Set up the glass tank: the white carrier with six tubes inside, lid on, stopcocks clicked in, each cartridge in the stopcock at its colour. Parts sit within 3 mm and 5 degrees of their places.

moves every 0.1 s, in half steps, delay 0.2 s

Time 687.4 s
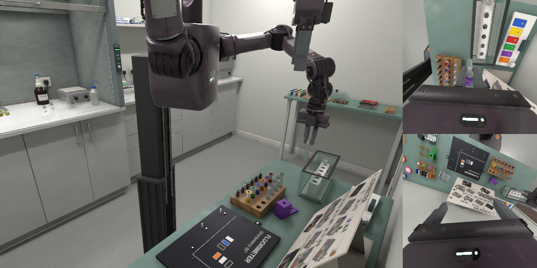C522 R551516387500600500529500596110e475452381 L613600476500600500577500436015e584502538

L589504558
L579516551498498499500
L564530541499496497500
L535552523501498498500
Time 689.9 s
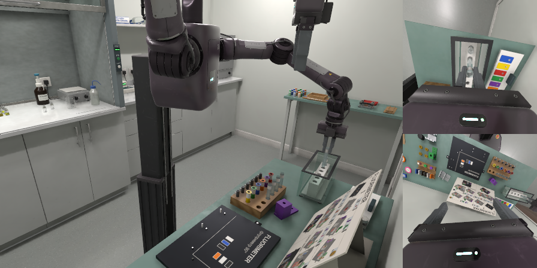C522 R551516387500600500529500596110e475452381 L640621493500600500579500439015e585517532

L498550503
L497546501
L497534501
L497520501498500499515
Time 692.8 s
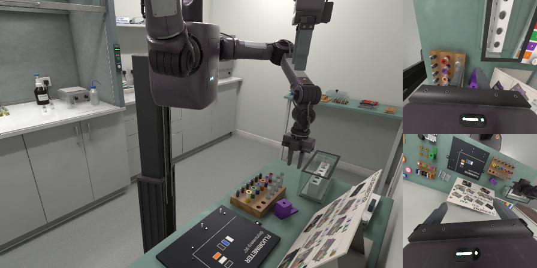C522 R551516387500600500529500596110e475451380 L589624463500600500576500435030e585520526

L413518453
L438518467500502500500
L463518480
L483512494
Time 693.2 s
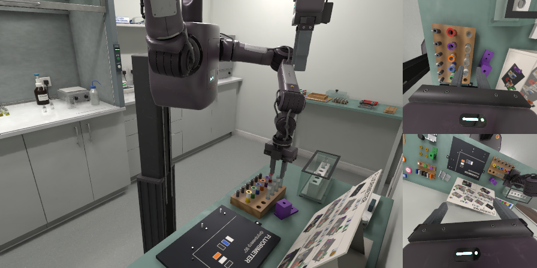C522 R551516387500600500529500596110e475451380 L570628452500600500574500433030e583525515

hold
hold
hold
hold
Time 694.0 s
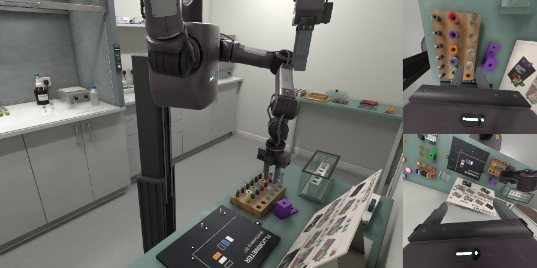C522 R551516387500600500529500596110e475451380 L567630450500600500574500433030e583527513

hold
hold
hold
L499514502
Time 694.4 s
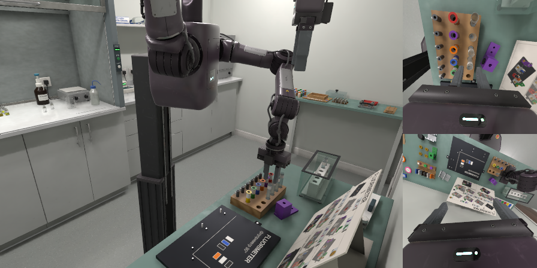C522 R551516387500600500529500596110e475451380 L567630450500600500574500433030e583527513

L499532502e497512491
L498538503
L499532502500500500483
L499520502
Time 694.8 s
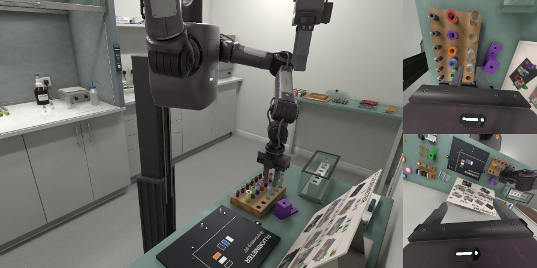C522 R551516387500600500529500596110e475452380 L567635450500600500574500433030e583528512

L499510502
L498502503
hold
L499500504500500500496
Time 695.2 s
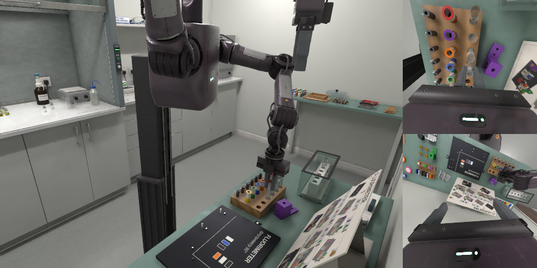C522 R551516387500600500529500596110e475452381 L567639450500600500574500433015e582531511

hold
hold
hold
L498484503
L498462503
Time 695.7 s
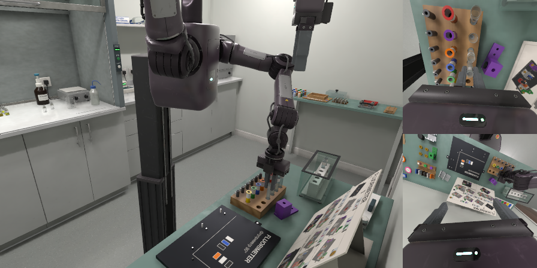C522 R551516387500600500529500596110e475452381 L567639450500600500574500433015e582531511

L499430502
L499406502
L502394504e510440518
L509392508e509432520
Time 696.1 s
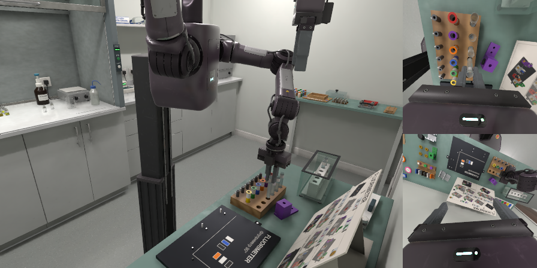C522 R551516387500600500529500596110e475452381 L567625450500600500574500433015e584524514

L529402519500498500500e505426529
L551418531
L574440541499498502500
L586464551
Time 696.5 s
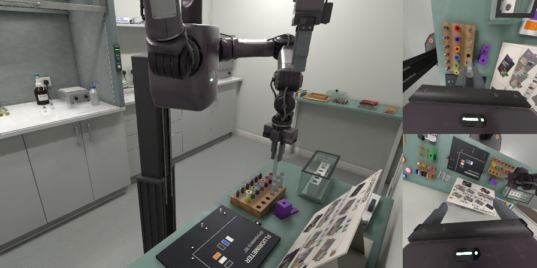C522 R551516387500600500529500596110e475452381 L574604453501600500574499433015e585509522

L592484553500496500500
L595494552
L595500552501496498500
L595500552e497492522
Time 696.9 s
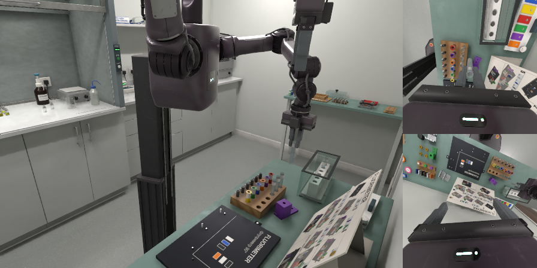C522 R551516388500600500529500596110e475452381 L592599463500600500576500435015e585506531

L592502553500496500500
L595502552
L595508552500496500500
L590512552
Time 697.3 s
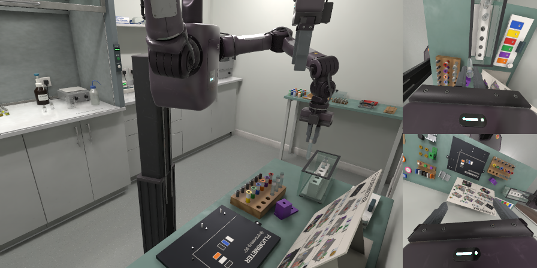C522 R551516387500600500529500596110e475452381 L613599475499600500578501437015e584504538

L577520543499498497500
L561532535499498497500
L532548521
L507562507
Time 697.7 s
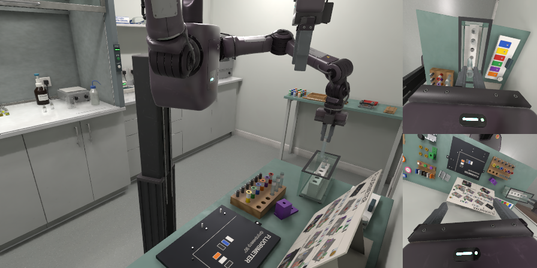C522 R551516388500600500529500596110e475452381 L632603485500600500579500438015e585507537

L497556501
L497540501
L497520501
hold
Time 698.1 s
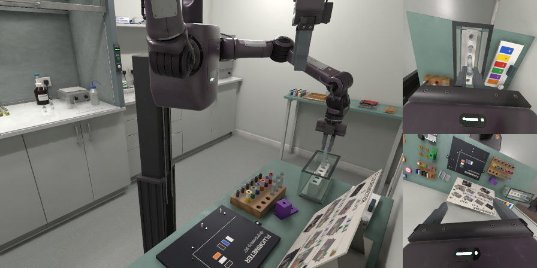C522 R551516387500600500529500596110e475452381 L635616486500600500579500439015e585515533

hold
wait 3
L496498499
hold
hold
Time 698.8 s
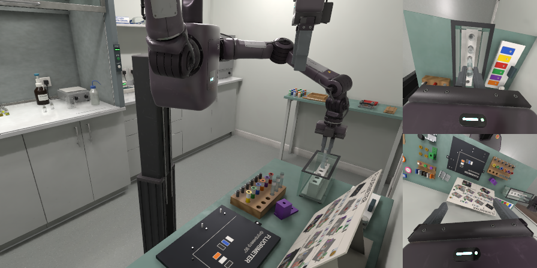C522 R551516387500600500529500596110e475452381 L635617486500600500579500439015e585516533

hold
L496506502500498500500
L496516502
L496522502
L499524502
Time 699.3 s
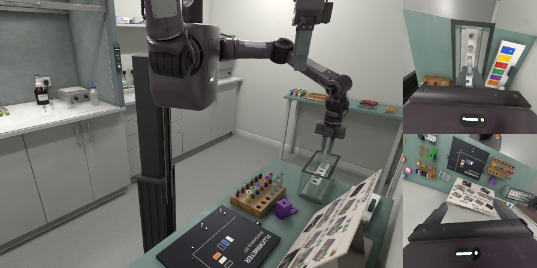C522 R551516387500600500529500596110e475452381 L635618486500600500580500439015e585517532

L499534502
L496544502e499522476
L496550502e497528475
L497546501
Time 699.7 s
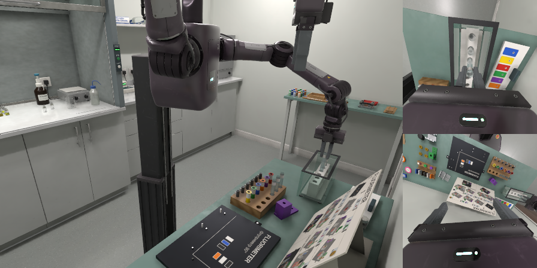C522 R551516387500600500529500596110e475452381 L635626486500600500580500439015e585521530

L496536502
L499520502500500500515
L498508503
hold
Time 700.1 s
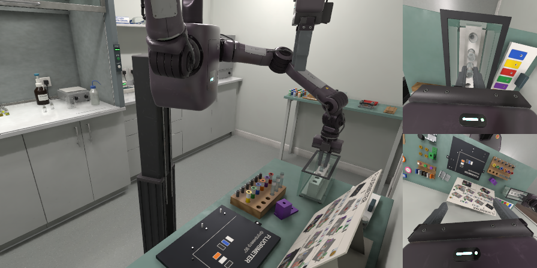C522 R551516387500600500529500596110e475452381 L635634486500600500579500439015e585525527

hold
hold
hold
hold
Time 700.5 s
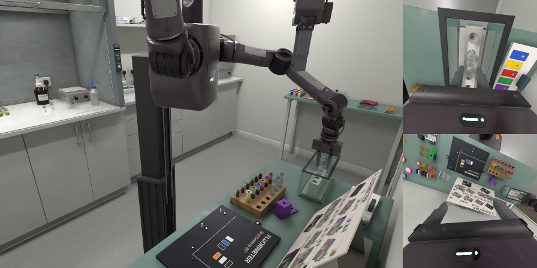C522 R551516387500600500529500596110e475452381 L635636486500600500580500439030e585526527

hold
hold
L497482501
L497464501
L496448502
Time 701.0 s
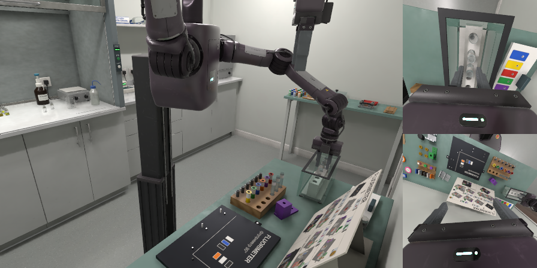C522 R551516387500600500529500596110e475452381 L635636486500600500580500439030e585526527

L490440501
L467448488500502500500
L443468475
L420484465500504500500
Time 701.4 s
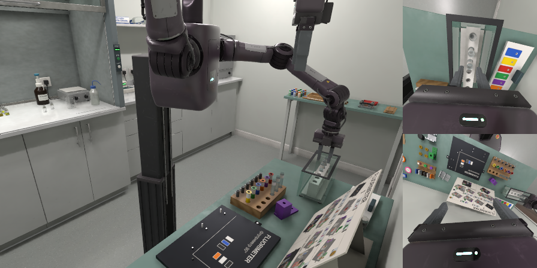C522 R551516387500600500529500596110e475452381 L634624486500600500579500439030e585518532

L407496459500504500500
L404504457500504500500e499502497
L402508456500504500500e502500482
L402510456500504500500e500508481
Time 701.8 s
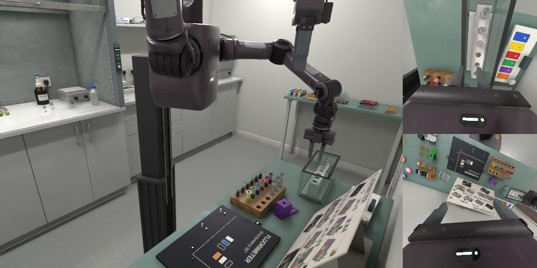C522 R551516387500600500529500596110e475452381 L616621477500600500578500437030e585517535

L404512457e501514472
L406514458500504500500e500520467
L406514458e499522461
L406518461499504502500e498522456
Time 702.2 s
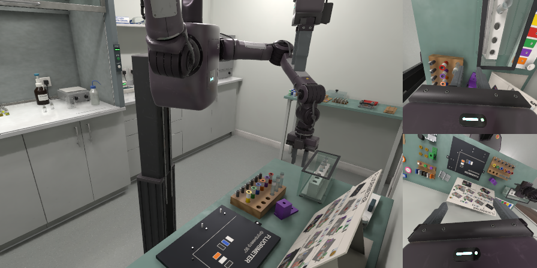C522 R551516387500600500529500596110e475451380 L595624467501600500576499435030e585519530

L415520462499504502500e496522455
L439520472500502500500e495524463
R498498503 L464518486
L485510497
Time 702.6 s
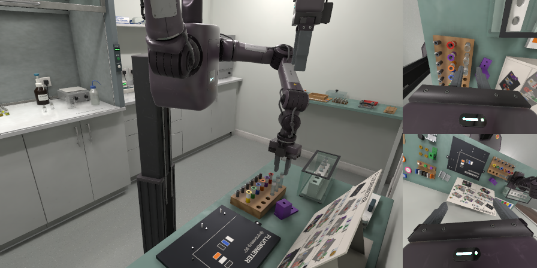C522 R551516387500600500529500596110e475452381 L578628459500600500574500433030e585523523

L496502502
hold
hold
hold
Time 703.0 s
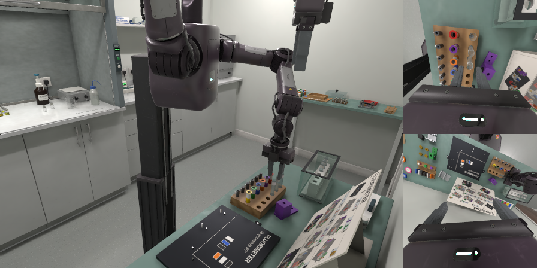C522 R551516387500600500529500596110e475452381 L573630457501600500574500433030e584525520

hold
L499500502
L501500503
hold
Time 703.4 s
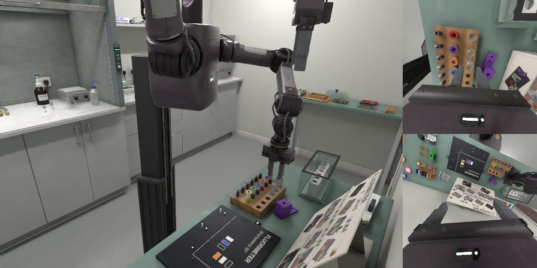C522 R551516387500600500529500596110e475452381 L573630457500600500574500433030e584525520

hold
hold
L499514502
L499530502
L498536503
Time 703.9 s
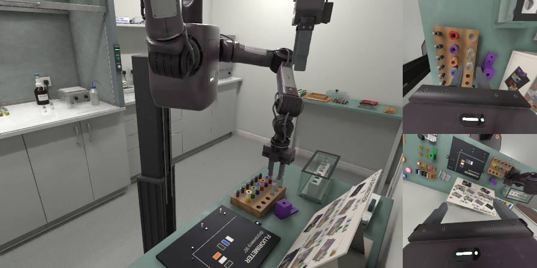C522 R551516387500600500529500596110e475452381 L573632457500600500574500433030e584526520

L498534503500502500483
L498522503
L498508503
hold
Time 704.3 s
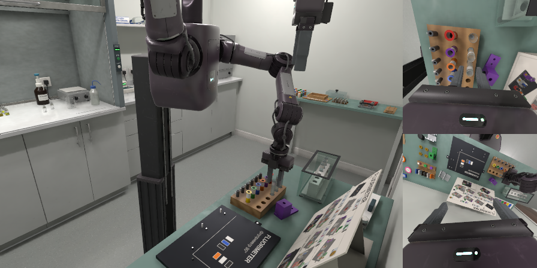C522 R551516387500600500529500596110e475452381 L573639457500600500573500432030e583530519

hold
hold
L499500502500500500496
hold
hold
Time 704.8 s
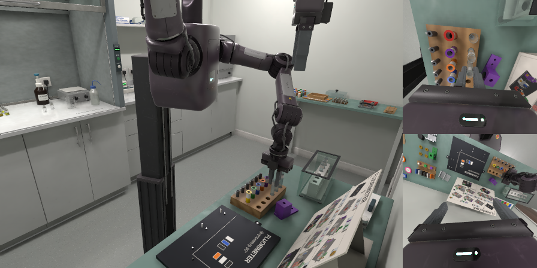C522 R551516387500600500529500596110e475452381 L573639457500600500574500432015e583531519

L499484502
L499464502
L498434503
L498412503e509446515
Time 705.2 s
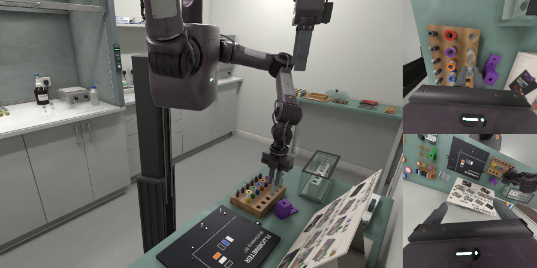C522 R551516387500600500529500596110e475452381 L573636457500600500573500432015e584529519

L502400504
L508398505500498500500
L529406514e503434528
L550418523500498500500e499428528
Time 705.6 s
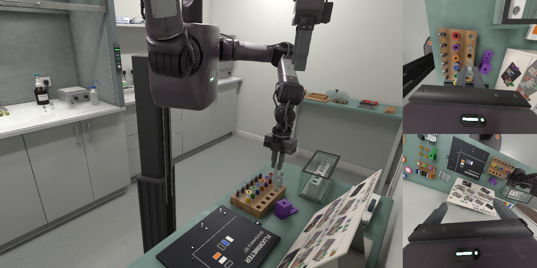C522 R551516387500600500529500596110e475452381 L574615457501600500574500433015e585517524

L571438530500498500500e498456537
L585460538502496501500
L593476541500496500500
L595488540500496500500
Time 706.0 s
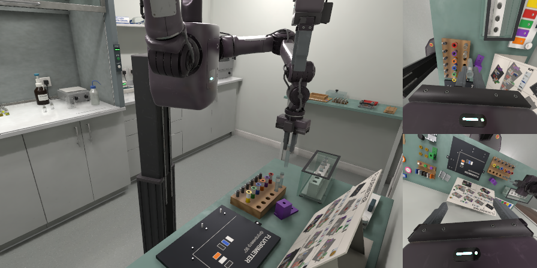C522 R551516387500600500529500596110e475452380 L589601463500600500575500434015e585506532

L595496540500496500500
L595502540500496500500
L595506538499494497500
L590512537
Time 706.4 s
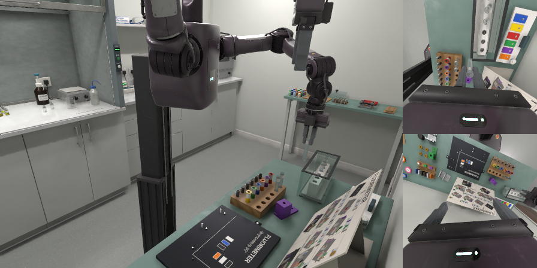C522 R551516387500600500529500596110e475452380 L611599472499600500577501436015e585506536

L576524533501496498500
L559536526
L531552515
L507562504e504532479
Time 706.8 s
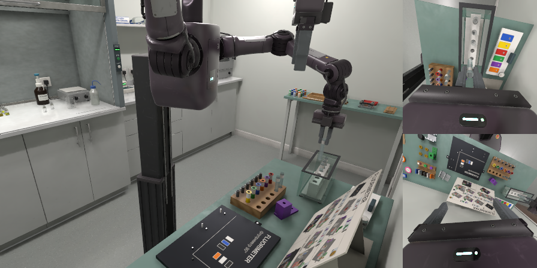C522 R551516387500600500529500596110e475452380 L628605479500600501579501439015e585509533

L496556499e501530479
L496538499e501524484
L497518501e499512487
hold
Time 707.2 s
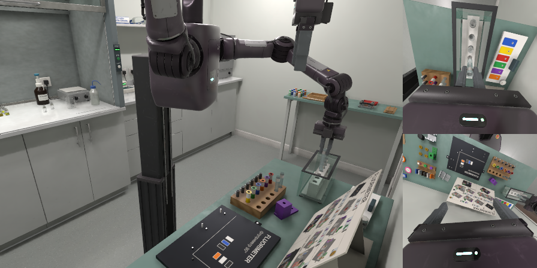C522 R551516387500600500529500596110e475452381 L630617479500600501579500439015e586515530

hold
L496500502
hold
hold
L496506502
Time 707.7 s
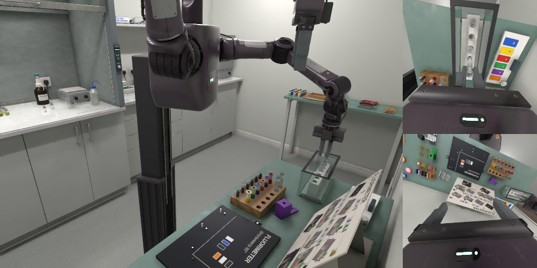C522 R551516387500600500529500596110e475452381 L630618479500600501579500439015e586515530

L496516502
L497520501
L499522502
L498534503
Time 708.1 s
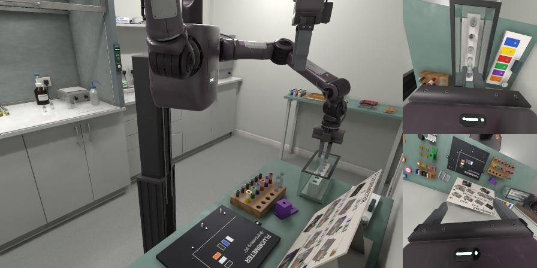C522 R551516387500600500529500596110e475452381 L629620479500600501579500439015e586516530

L496546502
L497548501498500499500
L499546502
L498534503
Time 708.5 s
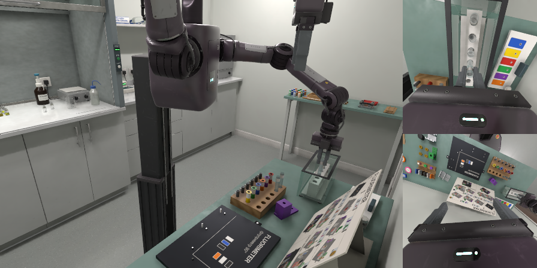C522 R551516387500600500529500596110e475452381 L629630479500600500579500439015e585523527

L496520502500500500515
L497508501
hold
hold
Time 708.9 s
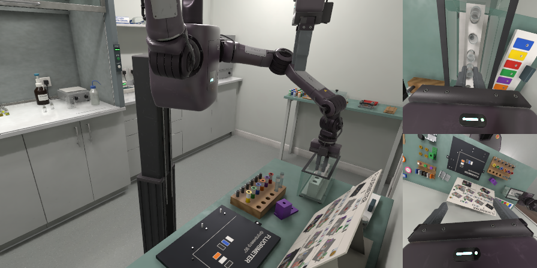C522 R551516387500600500529500596110e475452381 L630636479500600500579500439015e585526525

L498498503
hold
hold
hold
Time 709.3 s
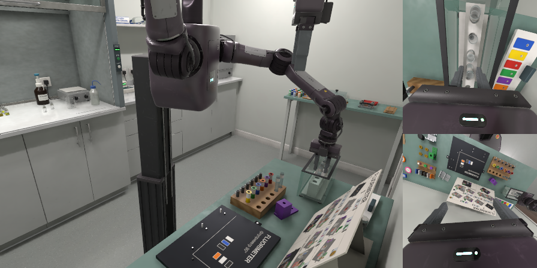C522 R551516387500600500529500596110e475452381 L630636479500600500579500439030e585527525

L496484502
L496466502
L499448502
L493438500
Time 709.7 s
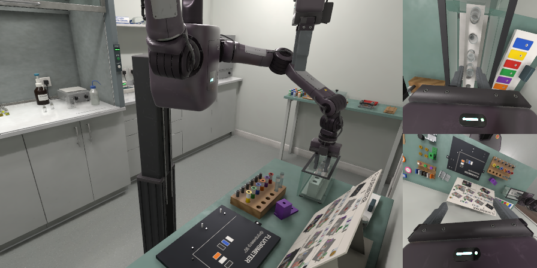C522 R551516387500600500529500596110e475452381 L630632479500600500579500439030e585524526

L471448493
L445466486500502500500e502474516
L423484479500504500500
L409498474500504500500
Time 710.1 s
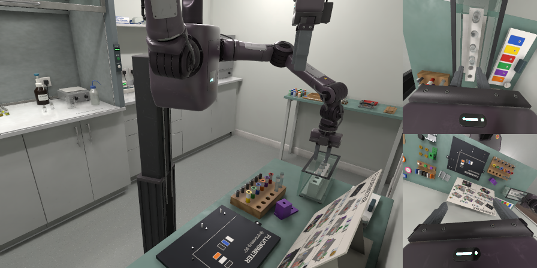C522 R551516387500600500529500596110e475452381 L625623478500600500579500439030e585519530

L401508472499504502500
L404510471499504502500
L403514473500506500500
L403518473e501514477
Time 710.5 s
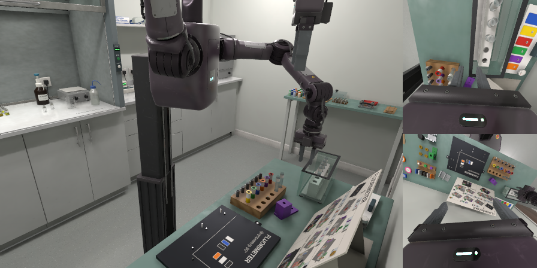C522 R551516387500600500529500596110e475452380 L603623471500600500577500436030e585518534

L408520473500504500500
L418522475500504500500
L442522484
L467520493499502502500
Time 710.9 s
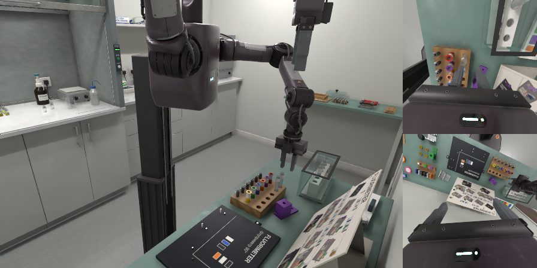C522 R551516387500600500529500596110e475452381 L584627465501600500575499433030e585522529

L487512498
hold
hold
L498498503
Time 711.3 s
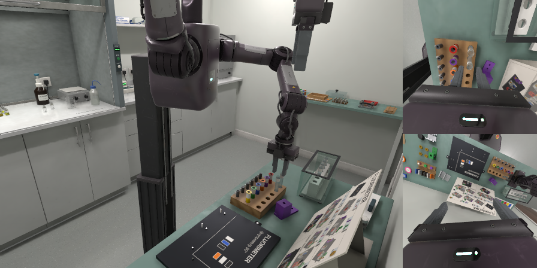C522 R551516387500600500529500596110e475452381 L579630463500600500574500433030e585524527

L498500503
L499514502
L499530502
L498536503
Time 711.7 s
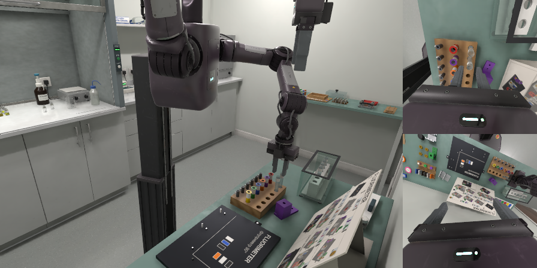C522 R551516387500600500529500596110e475452381 L579631463500600499574500433030e585524528

L498532503501500498483
L499520502
L497510501500500500500
hold
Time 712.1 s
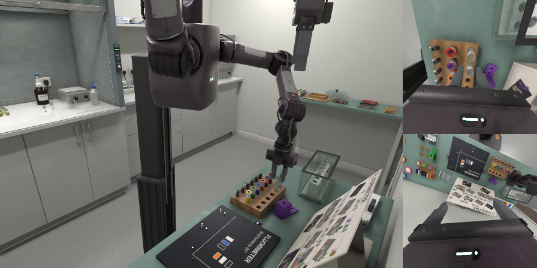C522 R551516387500600500529500596110e475452381 L579638463500600500574500433030e584529526

hold
hold
L499498504500500500496
hold
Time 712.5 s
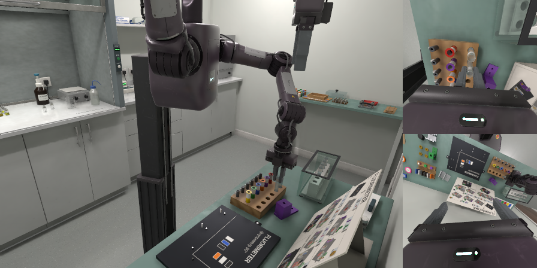C522 R551516387500600500529500596110e475452381 L579639463500600500574500433015e584529525

hold
hold
L497482501
L497460501
L499430502e507456512
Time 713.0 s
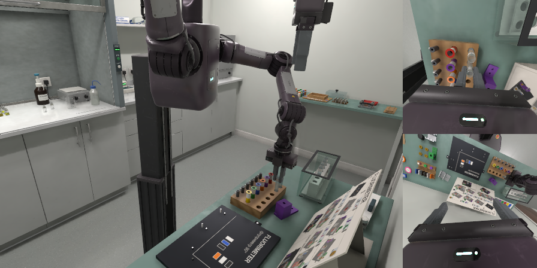C522 R551516387500600500529500596110e475452381 L579639463500600500574500433015e584529526

L501404503e507442512
L505392503e505440522
L516394505e502442523
L545414512500498500500e498438518
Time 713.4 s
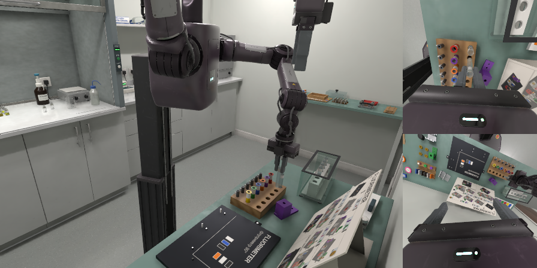C522 R551516387500600500529500596110e475452381 L580621463500600500574500433015e586517530

L575436517500496500500e495440511
L595460519500494500500e496462507
L606476521500494500500
L606484524500494500500
